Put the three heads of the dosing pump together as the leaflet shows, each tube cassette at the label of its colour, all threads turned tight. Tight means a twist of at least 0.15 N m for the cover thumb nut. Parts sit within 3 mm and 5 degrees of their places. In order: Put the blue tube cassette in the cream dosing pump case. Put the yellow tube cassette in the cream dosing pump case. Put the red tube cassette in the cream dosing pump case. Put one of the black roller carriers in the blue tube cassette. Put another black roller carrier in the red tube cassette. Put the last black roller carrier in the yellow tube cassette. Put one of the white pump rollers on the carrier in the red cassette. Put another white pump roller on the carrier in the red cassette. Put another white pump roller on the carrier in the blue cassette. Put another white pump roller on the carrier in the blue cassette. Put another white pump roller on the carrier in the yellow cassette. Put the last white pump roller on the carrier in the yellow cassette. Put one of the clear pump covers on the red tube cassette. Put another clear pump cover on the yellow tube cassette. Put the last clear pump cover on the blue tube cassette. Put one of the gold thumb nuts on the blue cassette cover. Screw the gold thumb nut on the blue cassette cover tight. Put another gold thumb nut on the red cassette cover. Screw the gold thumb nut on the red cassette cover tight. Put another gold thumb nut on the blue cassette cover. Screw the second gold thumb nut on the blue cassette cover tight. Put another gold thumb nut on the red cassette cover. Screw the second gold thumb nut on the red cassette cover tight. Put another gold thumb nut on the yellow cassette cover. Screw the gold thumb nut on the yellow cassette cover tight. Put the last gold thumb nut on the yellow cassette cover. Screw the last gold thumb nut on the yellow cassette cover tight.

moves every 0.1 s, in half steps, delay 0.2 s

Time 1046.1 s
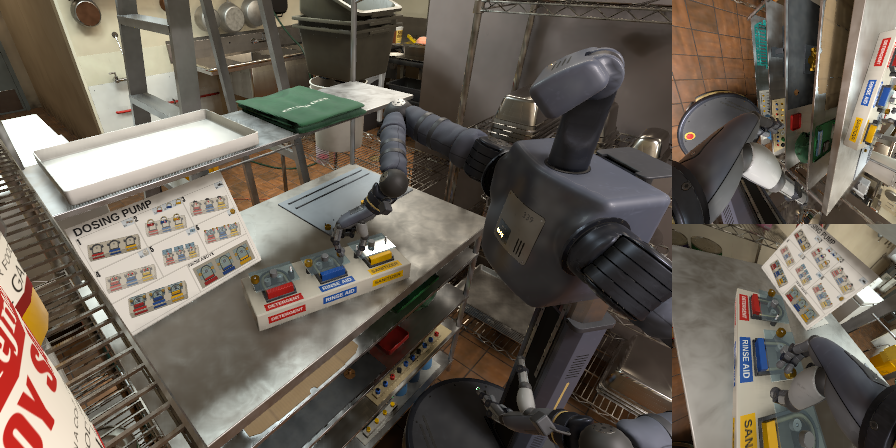C534 R504660459498599486401500512029t515525625i524569626m506569626r490541566l479539560e543594541 L579677371496505600551414506096t515512623i521394624m504394625r487393622l472396602e674651340

Rm498512501r499501508
Rm499513501r500502508
Rm500512500r500503508
Rm500511499r500502507
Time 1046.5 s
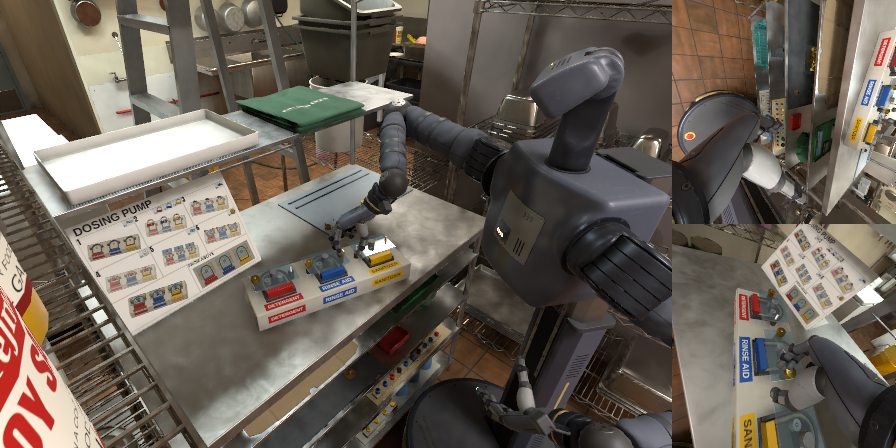C534 R504660460498599486401500512035t515525625i524569626m504581627r490540573l479539560e543594541 L579677371496505600551414506096t515512623i521394624m504394625r487393622l472396602e674651340

Rm500508499r500501506
Rm500505499r500499504
Rr500499504
Rr500499504
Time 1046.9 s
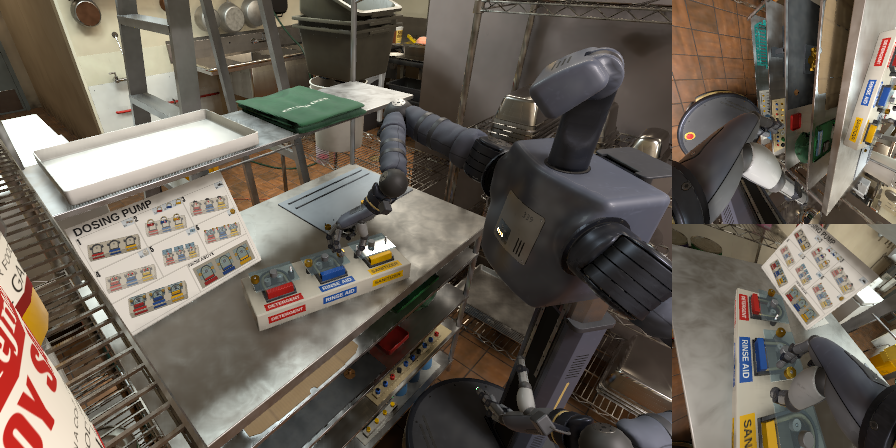C534 R504660460498599486401500512043t515524625i524569626m504596626r490541583l479539560e543594541 L579677371496505600551414506096t515512623i521394624m504394625r487393622l472396602e674651340

Rr500499504
Rr500500504
Rr500495501
Rr500500505
Rr500501505
Rr500503506
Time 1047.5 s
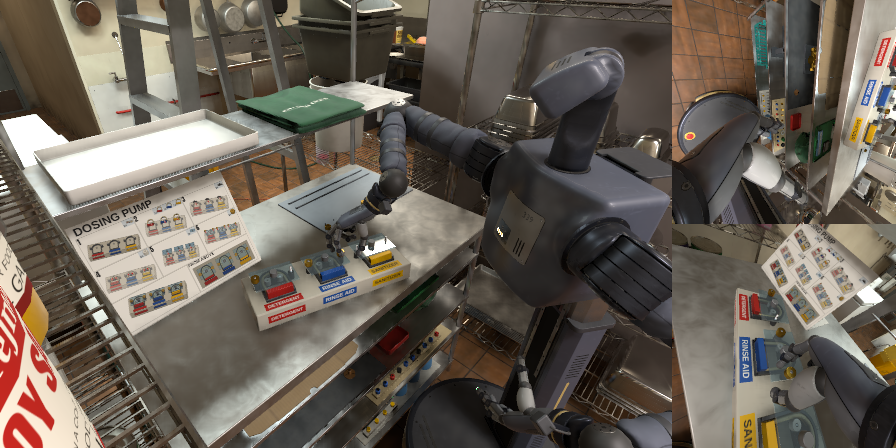C534 R504660460498599486401500512043t515524625i524569626m504596626r490538589l479539560e543594541 L579677371496505600551414506096t515512623i521394624m504394625r487393622l472396602e674651340

Rr500501505
Rr500501505
Rr499501504
Rr499501504
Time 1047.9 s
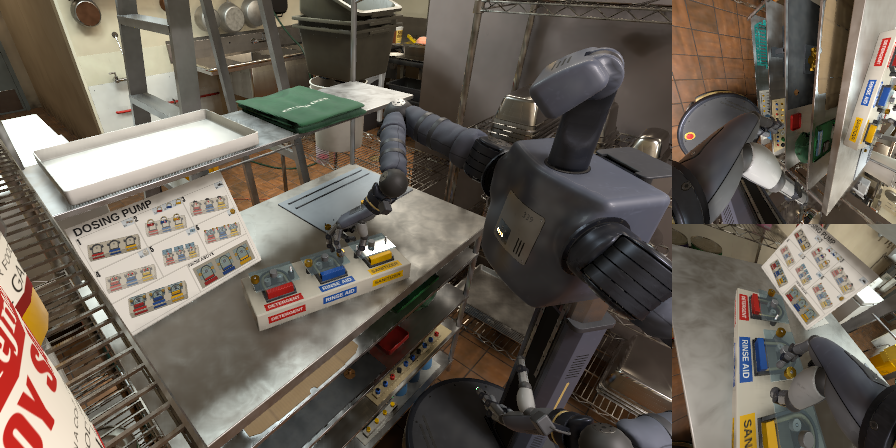C534 R504660460498599486401500512043t515524625i524569626m504596626r490541597l479539560e543594541 L579677371496505600551414506096t515512623i521394624m504394625r487393622l472396602e674651340

Rr500501504
Rr500501504
Rr500501504
Rr499501504
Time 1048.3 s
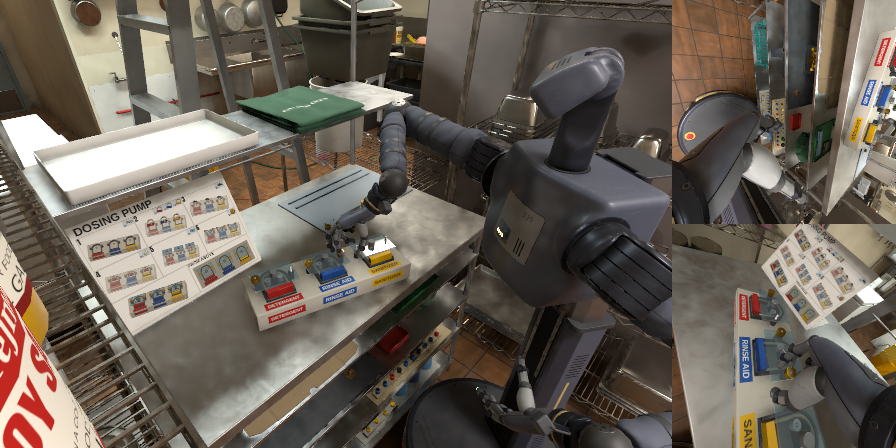C534 R504660460498599486401500512043t515524625i524569626m504596626r489542601l479539560e543594541 L579677371496505600551414506096t515512623i521394624m504394625r487393622l472396602e674651340

Rr500502504
Rr500502504
R500510500r500502504
R500520500r500502504e494502494
